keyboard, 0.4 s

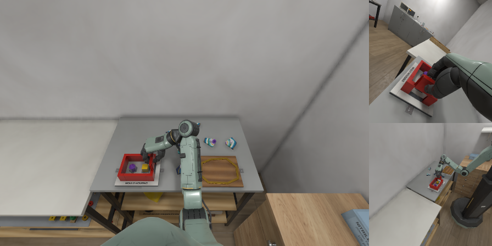R -160 670 414, -26 96 -3, -96 -26 -2, 10, tips 19 41 148, 31 70 150, 8 70 149, -13 52 67. Base. Head 56 45. Camera 778, 0 71 71, 100 0 0

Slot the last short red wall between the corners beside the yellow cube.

> d1 f20 x10
